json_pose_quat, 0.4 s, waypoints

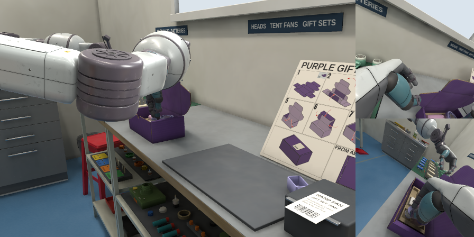R 728 -58 91, -2 1 -100, 0 100 1, 0, tips 22 46 153, 25 70 155, 9 56 79. L 809 200 184, 10 -81 -58, -99 -12 0, 30, tips 22 -33 153, 30 -83 155, 6 -83 154. Base. Camera 283 -1086 368, 44 86 -26, 88 -47 -6
{"right": {"position": [0.728, -0.058, 0.091], "rotation": [0.009, 0.002, -1.000, -0.005], "gripper": 0.000, "thumb": [0.022, 0.046, 0.153], "index": [0.025, 0.070, 0.155], "middle": [0.009, 0.056, 0.079]}, "left": {"position": [0.809, 0.200, 0.184], "rotation": [0.304, 0.666, -0.588, 0.344], "gripper": 0.030, "thumb": [0.022, -0.033, 0.153], "index": [0.030, -0.083, 0.155], "middle": [0.006, -0.083, 0.154]}, "base": [0.000, 0.000, 0.000]}

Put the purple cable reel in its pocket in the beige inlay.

{"right": {"position": [0.722, -0.049, 0.089], "rotation": [-0.053, -0.003, -0.994, 0.099], "thumb": [0.023, 0.058, 0.149], "index": [0.027, 0.058, 0.151]}, "left": {"rotation": [0.304, 0.666, -0.588, 0.345], "index": [0.030, -0.084, 0.155], "middle": [0.006, -0.083, 0.155]}}
